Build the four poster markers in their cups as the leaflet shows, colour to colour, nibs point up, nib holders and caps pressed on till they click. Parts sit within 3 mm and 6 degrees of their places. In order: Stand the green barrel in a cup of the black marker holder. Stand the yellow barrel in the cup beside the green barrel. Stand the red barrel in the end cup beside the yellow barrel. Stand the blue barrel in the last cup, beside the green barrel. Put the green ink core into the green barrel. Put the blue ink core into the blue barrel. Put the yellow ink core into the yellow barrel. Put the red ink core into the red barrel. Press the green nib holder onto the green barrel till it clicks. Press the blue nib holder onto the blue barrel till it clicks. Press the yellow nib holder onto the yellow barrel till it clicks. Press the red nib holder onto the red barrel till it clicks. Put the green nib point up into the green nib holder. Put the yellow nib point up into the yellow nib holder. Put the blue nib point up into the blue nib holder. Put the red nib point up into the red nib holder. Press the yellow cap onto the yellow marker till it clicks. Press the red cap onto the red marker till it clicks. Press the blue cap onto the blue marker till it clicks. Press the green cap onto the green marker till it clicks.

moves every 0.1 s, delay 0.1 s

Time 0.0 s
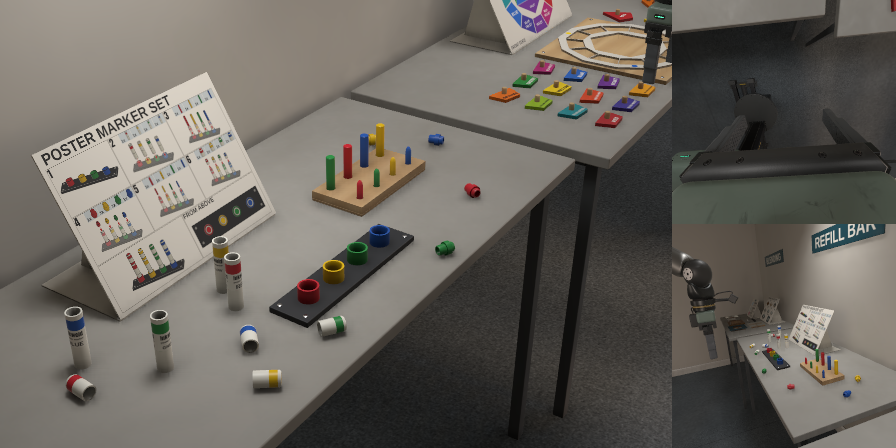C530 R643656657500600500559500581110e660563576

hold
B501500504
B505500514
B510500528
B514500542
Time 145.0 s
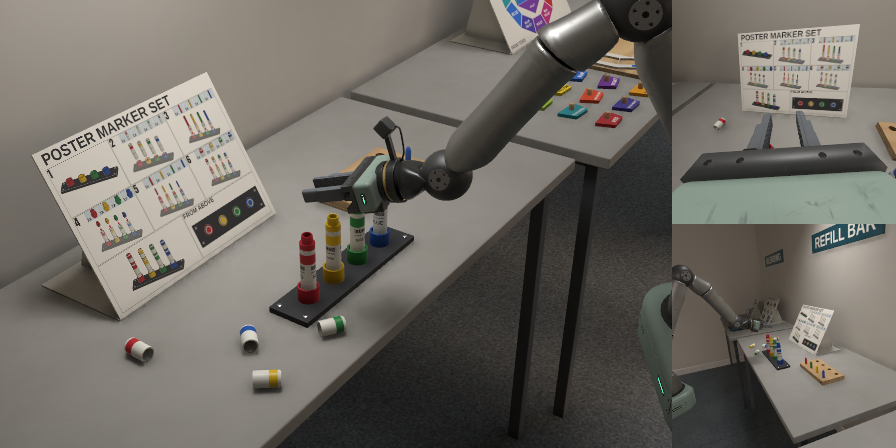C530 R487677594413532536538500592034e600593563

R518499551493504484500
R518504551493504484500
R518507550493504485500
R518511550493505486500
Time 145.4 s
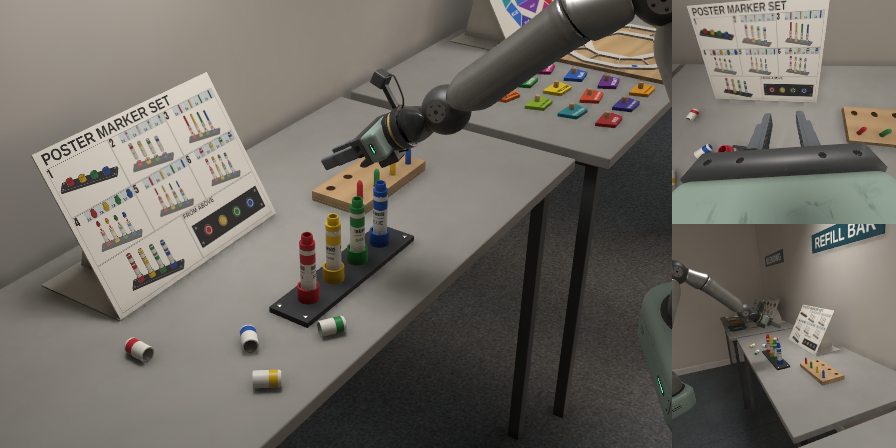C530 R495676616425556536543501590034e607590568

R517514550492506486500
R517517549492506485500
R517518548492507486500
R516520547492507487500
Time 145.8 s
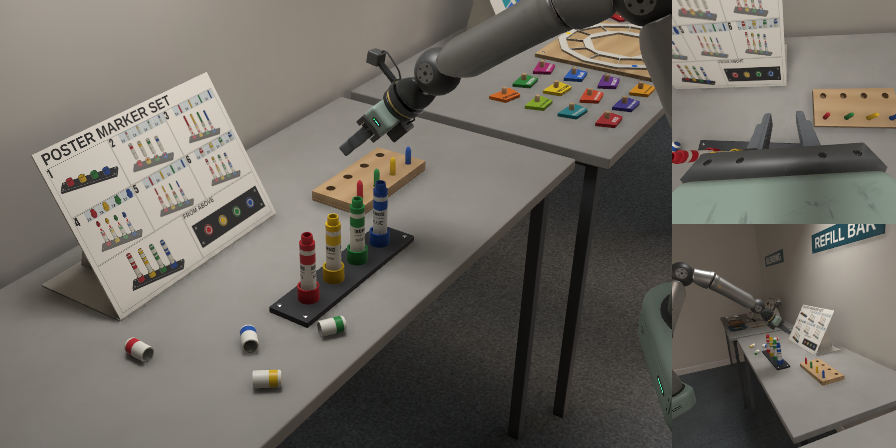C530 R503681636440572533550502587034e603594575

R516522546492507487500
R516525546492508487500
R515527544492508487500
R513531542492508488500
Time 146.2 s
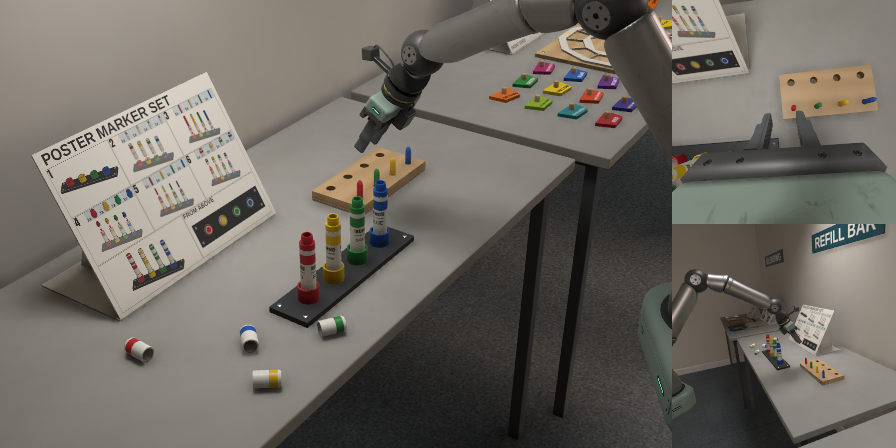C530 R512691659462588528561501579034e593603585

R511533537493507490500
R507531526495504494500
R503525515498502498500e488519512
R501513506500501499500e493509503
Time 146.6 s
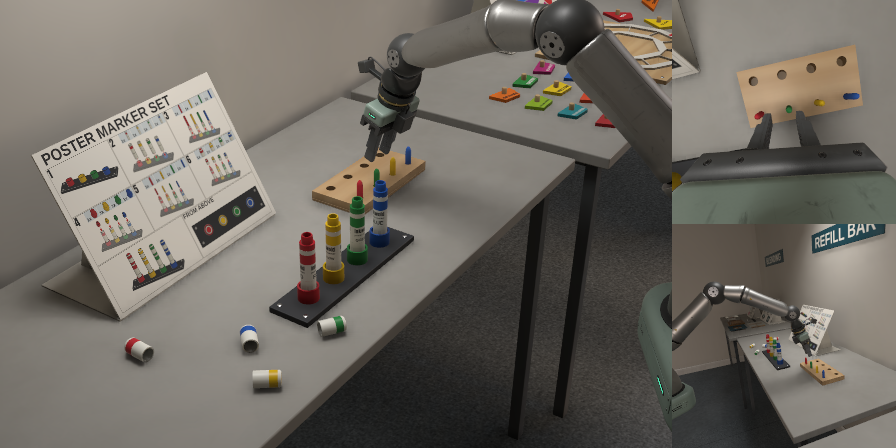C530 R517705675478596520568500573034e584617598

R499504501
hold
hold
R499507500
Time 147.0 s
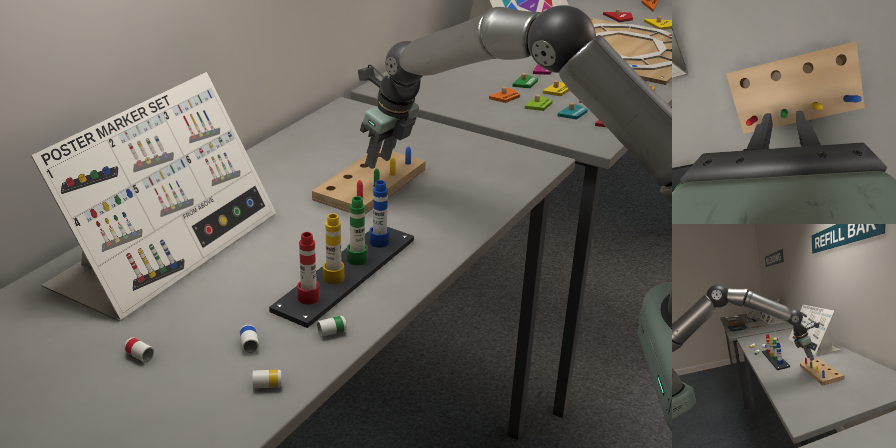C530 R517709676479596520569500572034e582619599

R499514501
R499516501
R499513501
R499509501
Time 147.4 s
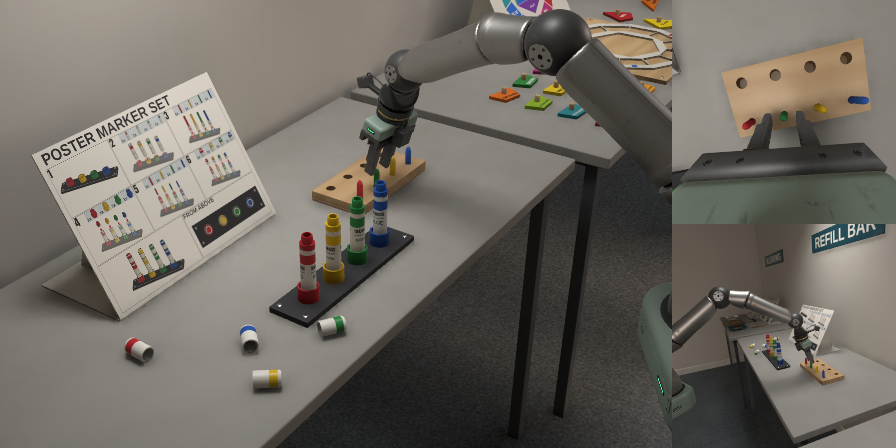C530 R517714677479596520569500572034e581621600

R499505501
R500502500
hold
hold
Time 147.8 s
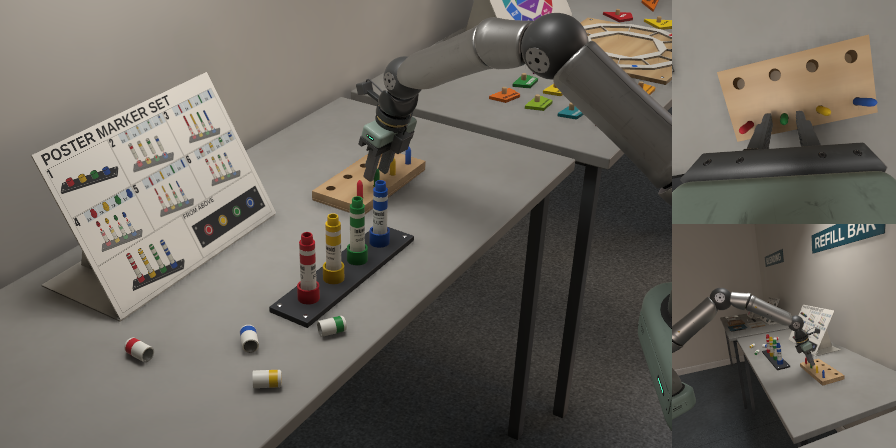C530 R516716677479596520569500572034e581623601

R500500500500500500466
hold
hold
hold
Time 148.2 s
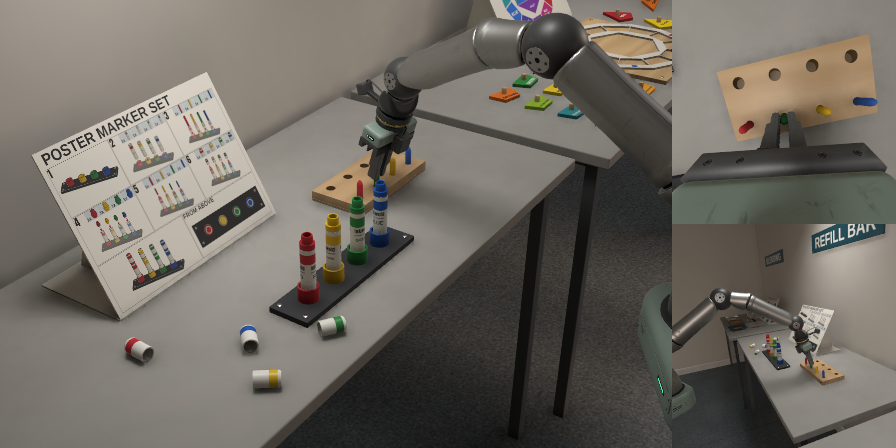C530 R516716677479596520569500572011e581623601

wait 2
R500488500
R500474499
R499462495500497500500
R498457489500494500500
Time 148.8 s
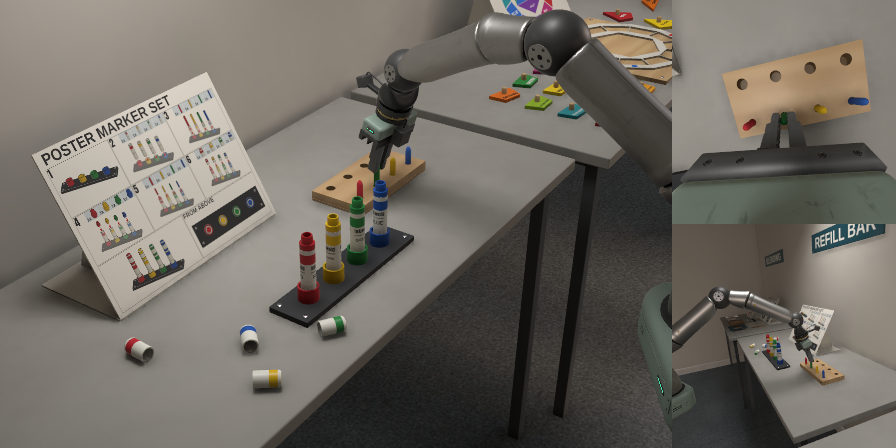C530 R516711677479596520569500572011e582621600

R497456480500492500500
R496460471500490500500
R495467464499489499500
R493472459499489499500
